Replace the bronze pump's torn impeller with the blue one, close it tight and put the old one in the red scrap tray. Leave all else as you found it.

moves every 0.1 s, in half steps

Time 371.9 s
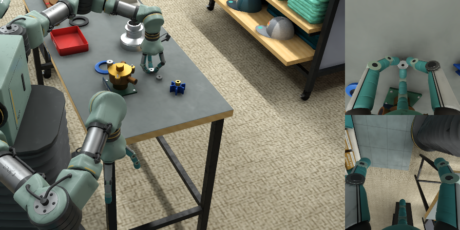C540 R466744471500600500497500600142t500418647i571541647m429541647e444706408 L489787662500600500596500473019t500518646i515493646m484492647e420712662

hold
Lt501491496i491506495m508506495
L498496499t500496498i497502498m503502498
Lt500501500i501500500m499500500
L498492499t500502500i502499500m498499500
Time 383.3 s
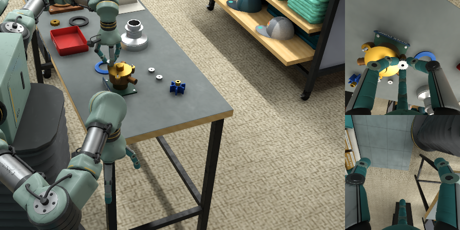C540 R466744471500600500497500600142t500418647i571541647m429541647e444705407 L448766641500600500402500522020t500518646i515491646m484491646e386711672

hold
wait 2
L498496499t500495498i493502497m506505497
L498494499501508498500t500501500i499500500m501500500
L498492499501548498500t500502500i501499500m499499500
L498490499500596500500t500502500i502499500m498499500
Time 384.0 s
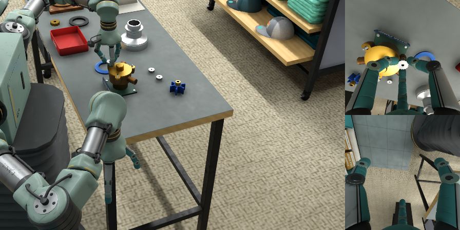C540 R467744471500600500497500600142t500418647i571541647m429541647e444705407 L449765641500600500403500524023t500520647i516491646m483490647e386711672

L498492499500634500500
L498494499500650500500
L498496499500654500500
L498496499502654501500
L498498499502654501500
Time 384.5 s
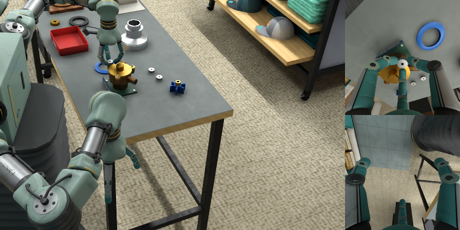C540 R466744471500600500497500600142t500418647i571541647m429541647e444705407 L449764641500600500471500596025t500521647i518490646m482490646e386711672

L498498499501654498500
L498498499500656500500
L497496498500656500500
L497496498502656501500
L498498499501654498500
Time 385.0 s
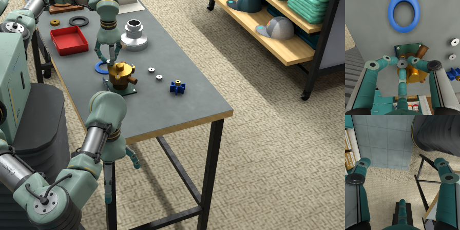C540 R466744471500600500497500600142t500418647i571541647m429541647e444705407 L448764641500600500574500567025t500521647i518490646m482490646e386711672

L498498499501654498500
L498498499500654500500t500501500i501500500m499500500
L497496498502654501500
L498496499502654501500
L498498499500654500500i501499500
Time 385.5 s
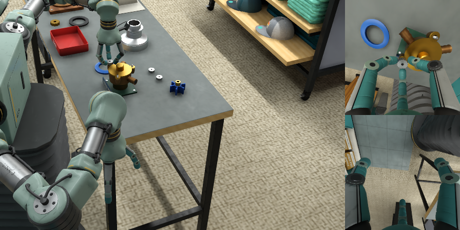C540 R466744471500600500497500600142t500418647i571541647m429541647e444705407 L448764641500600500596500473027t500522647i518490646m481490646e386711672

L498498499500656500500
L498498499500656500500
L498496499501654498500
L498500499500654500500
L497502498500646500500t500496500i497501500m503502500
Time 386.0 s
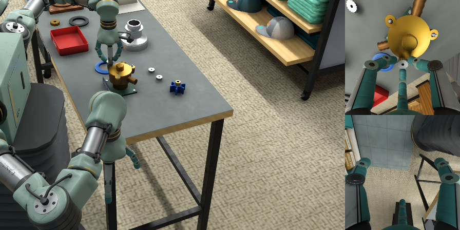C540 R466744471500600500497500600142t500418647i571541647m429541647e444705407 L449765641500600500517500402028t500522647i519489646m481489646e386711672

L497504498500604500500t500495500i497502500m504502500
L499502497500548500500t500495500
L498500499500470500500t500500499i497502501m500499500
L498498499500408500500t500497499i499501500m503501499
L498498499500366500500t500493497i494504497m508505496
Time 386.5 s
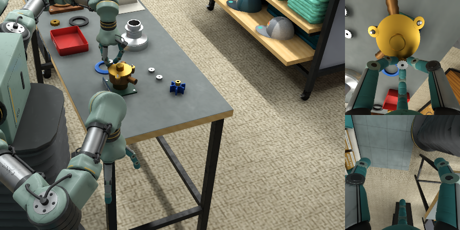C540 R466744471500600500497500600142t500418647i571541647m429541647e444705407 L448765641500600500483500402023t500519647i517491647m483490647e386711672

L498498499500350500500t500489496i489505494m512508494
L498498499500346500500t500488495i487506493m513509493
L498496499500346500500t500489495m513509493
L498496499500344500500
L498496499501344498500
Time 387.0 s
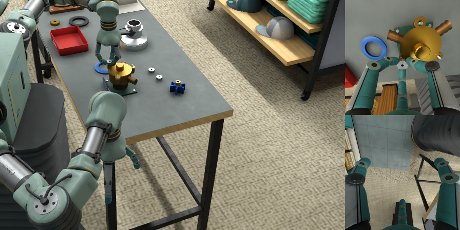C540 R466744471500600500497500600142t500418647i571541647m429541647e444705407 L448765641500600500580500440019t500517646i516491646m485490646e386711672

L498496499501344498500e504496500
L498496499500346500500
L498496499500346500500
L498496499500346500500
L498496499500346500500i487506493m512510493
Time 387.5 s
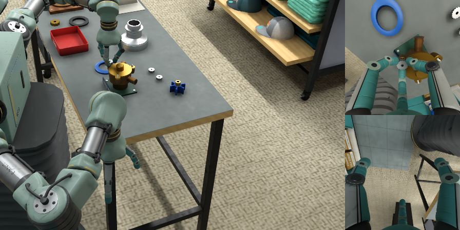C540 R466744471500600500497500600142t500418647i571541647m429541647e444705407 L449765641500600500589500546019t500517646i516491646m485490646e386711672

L498496499498346499500
L498496499498344499500
L499496497500344500500
L499496497500344500500
L499496497500346500500
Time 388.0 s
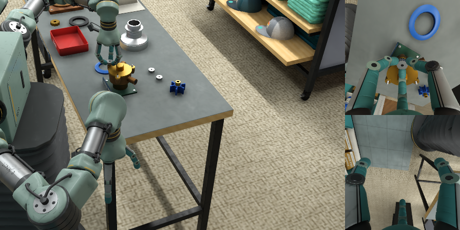C540 R466744471500600500497500600142t500418647i571541647m429541647e444705407 L448765641500600500508500600019t500517646i516491646m485491646e386711672

L498496499500346500500
L498496499500346500500
L499496497500346500500
L499496497500354500500
L499496497501394498500
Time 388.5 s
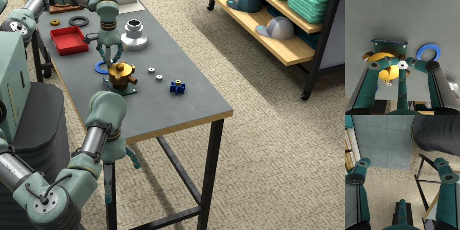C540 R466744471500600500497500600142t500418647i571541647m429541647e444705407 L448765641500600500409500541019t500518646i516491646m485491646e386711672

Li487505493m511510493
hold
L498496499498496499500
hold
hold
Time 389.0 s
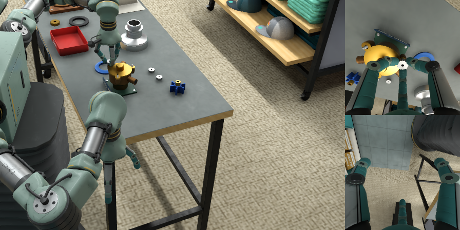C540 R466744471500600500497500600142t500418647i571541647m429541647e444705407 L448765641500600500401500517019t500518646i515491645m484492646e386711672

Lt500491496i489504495m511508494
Lt500495498i494502497m505504497
Lt500499500i499500500m501500500
L498494499500524500500t500501500i501499500m499499500
L498492499500570500500t500502500i502499500m498499500
L498492499502610501500
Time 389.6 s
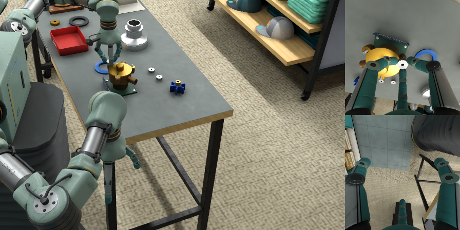C540 R466744471500600500497500600142t500418647i571541647m429541647e444705407 L448765641500600500405500530023t500520647i517490646m483491647e386711672

L498494499503634499500
L498496499500642500500
L497496498500644500500
L497496498500644500500
L497498498502644501500
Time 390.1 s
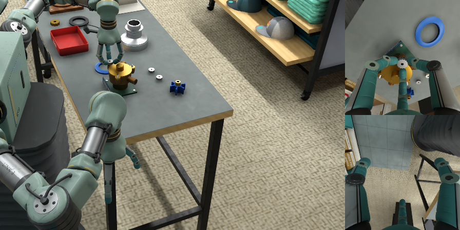C540 R466744471500600500497500600142t500418647i571541647m429541647e444705407 L448764641500600500484500599025t500521647i518489646m482490646e386711672

L498498499502644501500t500501500
L499498497500644500500m499499500
L499498497500644500500i501500500
L498498499500644500500
L498498499501644498500
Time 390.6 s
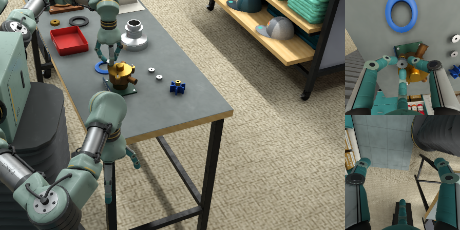C540 R466744471500600500497500600142t500418647i571541647m429541647e444705407 L449764641500600500578500563027t500521647i518489646m481490646e386711672

L497496498501644498500
L497496498500646500500
L497496498502646501500i500500501
L498498499502644501500
L498498499500644500500
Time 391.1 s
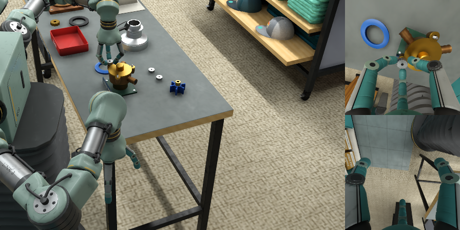C540 R466744471500600500497500600142t500418647i571541647m429541647e444705407 L449764641500600500593500464027t500521647i519489647m481490646e386711672

L498498499500644500500
L498496499500644500500
L498498499500644500500
L498500499500644500500
L498502499500620500500t500495500i495503500m504502500
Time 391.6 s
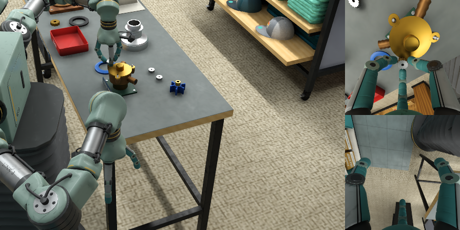C540 R466744471500600500497500600142t500418647i571541647m429541647e444705407 L449765641500600500515500401027t500521647i519489647m481490646e386711672

L498502499500574500500
L497500498500508500500t500495500i495503500m504502500
L497500498500440500500t500498499i498501499m501500499
L498498499500390500500t500494497i493504496m506503497
L498498499500366500500t500490495i487507493m511507494
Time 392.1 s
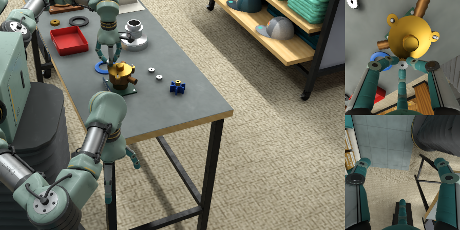C540 R466744471500600500497500600142t500418647i571541647m429541647e444705407 L449765641500600500533500406021t500518647i516492647m483490646e386711672

L498498499500358500500i486507493m512508494
L497498498501356498500t500489495i486507492m513509493
L497498498501356498500i485507492
L497498498501356498500
L498496499498356499500
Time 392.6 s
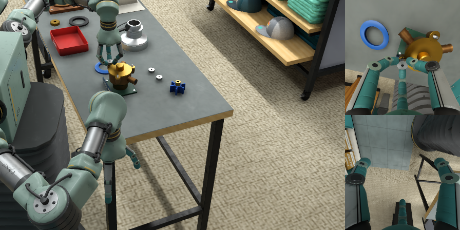C540 R466744471500600500497500600142t500418647i571541647m429541647e444705407 L449765641500600500598500481019t500518646i515492646m484490646e386711672

L499496497498356499500
L499498497498354499500t500491496i487506494m510508495
L499498497500354500500t500490496i486507493m512509494
L499498497500356500500t500489495m512509493
L499498497500356500500i485507492
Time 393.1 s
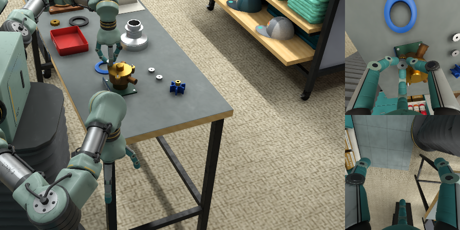C540 R466744471500600500497500600142t500418647i571541647m429541647e444705407 L448765641500600500565500576019t500517646i515491647m484491646e386712672

Re501500503 L499498497500356500500e504498500
L499498497500356500500
L499496497500356500500
L499498497501356498500
L501498498499356497500
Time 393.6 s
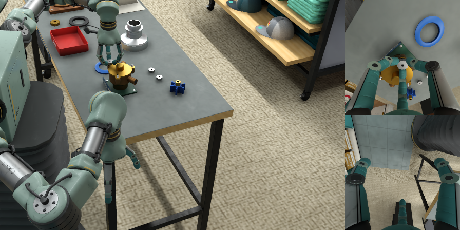C540 R466744471500600500497500600142t500418647i571541647m429541647e444705407 L448765641500600500477500597019t500518646i515491646m484491646e386711672

L501498498499356497500
L501494498498356499500
L500492500500356500500
L500490500500380500500
L500492500501424498500
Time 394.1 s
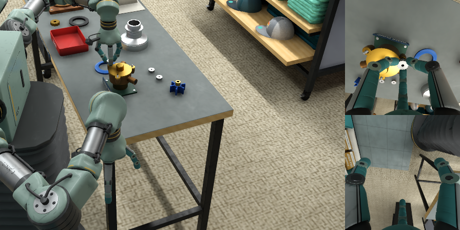C540 R466744471500600500497500600142t500418647i571541647m429541647e444705407 L448765641500600500405500531019t500518646i514491646m483492646e386712672

Li487508493m513507494
hold
hold
L498496499
L498494499
L498488499
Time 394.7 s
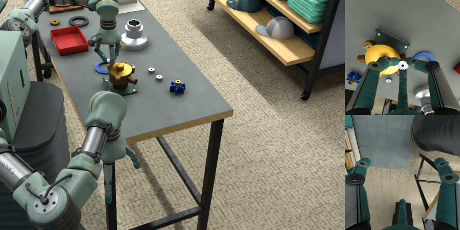C540 R466744471500600500497500600142t500418647i571541647m429541647e444705407 L448764641500600500401500517019t500518646i514491646m483492646e386711672

L500480500i487509493m514507493
L504470505
L511466513500506500500
L525470528500540500500
L540476543500576500500e532504497
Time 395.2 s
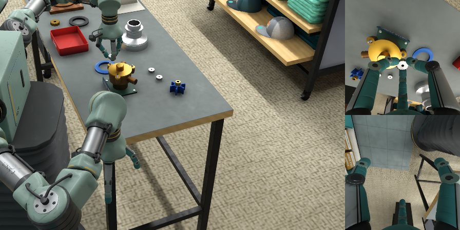C540 R466744471500600500497500600142t500418647i571541647m429541647e444705407 L451759643500600500403500523019t500518646i514491646m483491646e387712672

Re501500503 L552484558500606500500e537496496
L561490567502620501500
L565496572502626501500
L567500573502626501500
L567504573503628499500e556492491
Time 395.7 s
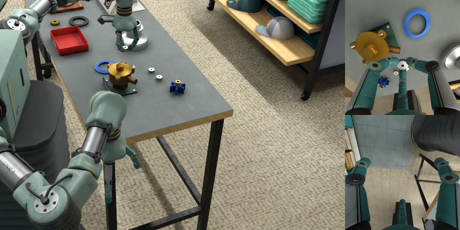C540 R467744471500600500497500600142t500418647i571541647m429541647e444705407 L462758655500600499443500582019t500518646i514491646m483491646e396712671

L567518573501632498500e555486488
L562538570501640498500
L549566556501644498500
L534588538503646499500
L517596519503646499500
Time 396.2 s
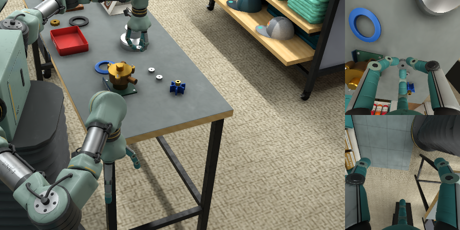C540 R467744471500600500497500600142t500418647i571541647m429541647e444705407 L476768670499600499547501588019t500518646i514491646m483491646e406712668

L506590506501644498500
L500578500501644498500
L498564496501636498500
L497550498501598498500
L498534496500554500500
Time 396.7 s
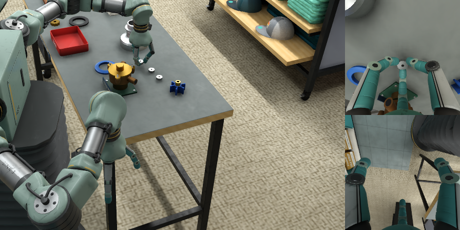C540 R466744471500600500497500600142t500418647i571541647m429541647e444705407 L477785671500600500600500510019t500518646i514491646m483491646e407716667

L498520499
L498506499500504500500i488509493m515507492
hold
hold
Lt500494498i493504497m507504497
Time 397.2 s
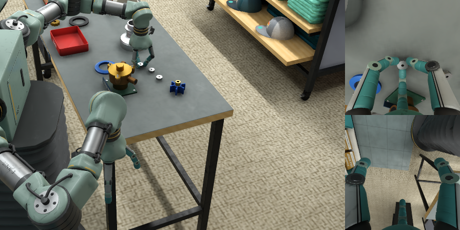C540 R466744471500600500497500600142t500418647i571541647m429541647e444705407 L477788672500600500600500501019t500518646i515492646m484491646e407717667

L498494496t500499500i499500500m499500500
Lt500501500i501499500m498500500
L498492496t500503500i502499500m497499500
L498478499t500504499i503498499m497499499
L498460499t500508499i508496499m494496500
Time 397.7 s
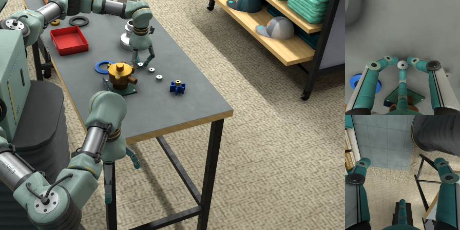C540 R467744471500600500497500600142t500418647i571541647m429541647e444705407 L477787671500600500600500502025t500521647i517490647m481490646e407717667

L498428499500506500500t500507500i507496500
L496402495500512500500
L491378483500522500500
L483372465500528500500
L468390436500534500500
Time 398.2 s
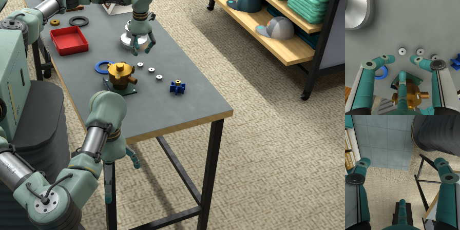C540 R466744471500600500497500600142t500418647i571541647m429541647e444705407 L476767669500600500600500491039t500527647i524487647m476486646e405710668

L454416407500536500500
L444452385500536500500
L438476375500536500500
L438494375500536500500
L443506382499536502500
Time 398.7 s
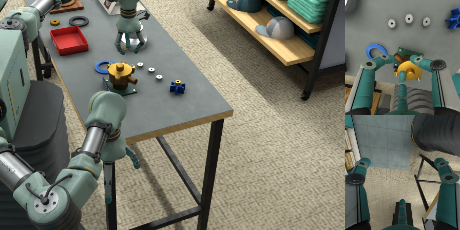C540 R466744471500600500497500600142t500418647i571541647m429541647e444705407 L465757647501600501594499466039t500528647i524486647m475486646e399707670

L455522405499534502500
L467538433499534502500t500496500i496502500m503502500
L481544461499530502500t500495500m504502500
L489542482499524502500t500495500i496502500
L497528494t500495500i496502500m504502500
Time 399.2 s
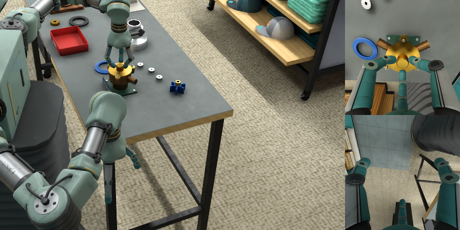C540 R467744471500600500497500600142t500418647i571541647m429541647e444705407 L459764634500600501583500445031t500523647i520488647m478488646e399709670

Lt500495500i496502500m504502500
L498504499t500495500i496503500m504502500
Lt500501500i500500499m504502500
Lt500496498i495503497m504502498
Lt500491496i488507494m510506495
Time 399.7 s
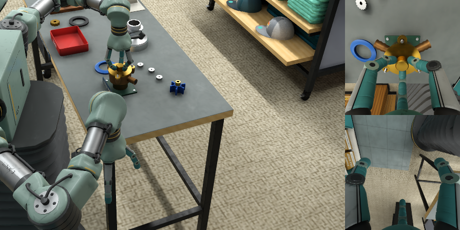C540 R466744471500600500497500600142t500418647i571541647m429541647e444705407 L459766634500600500582500443027t500521647i519489647m482489647e399710670

Lt500487494i484509492m513508493
Lt500490496i487507495m510506495
Lt500490496i488507495
hold
L498494499
L498486499
L498476499
L498464499i488508494m511506495
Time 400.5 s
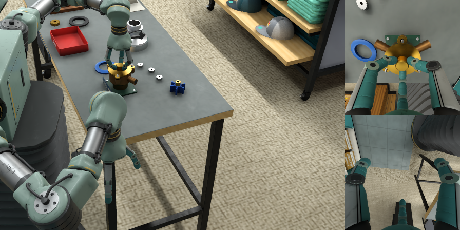C540 R467744471500600500497500600142t500418647i571541647m429541647e444705407 L459765634499600500582501443025t500520647i518489647m482490646e399709670

L499454495t500489495i486509493m513507494
L502448488t500487494i484510491m515507492
L515448465m515508492
Re501500503 L533460434e570486478
L550474404i483510491e600488465
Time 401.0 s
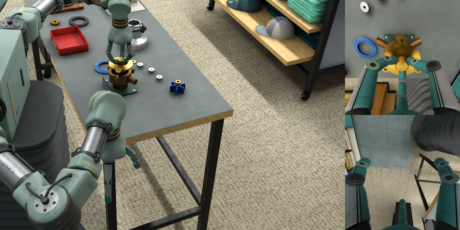C540 R466744471500600500497500600142t500418647i571541647m429541647e444705407 L460757631500600500582500443024t500519646i518490646m482490646e404707669

L558486386
L561494376
L561504376
L555528388
L544562410499500497500
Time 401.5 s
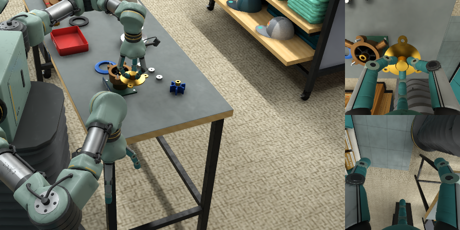C540 R467745471500600500497500600142t500418647i571541647m429541647e444705407 L473756607499600501582501443024t500519646i518490646m482490646e429707657

L529592438
L514610467
L505606487
L499594497
L498574499
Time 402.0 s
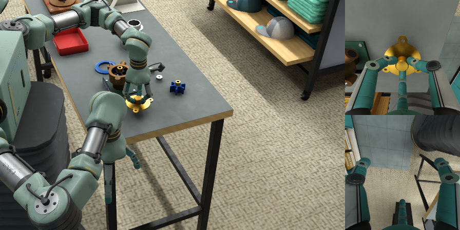C540 R467744471500600500497500600142t500418647i571541647m429541647e444705407 L479778597500600500582500443024t500519646i518490646m482490646e435719652

L497554501
L498534499
hold
L498502499
hold
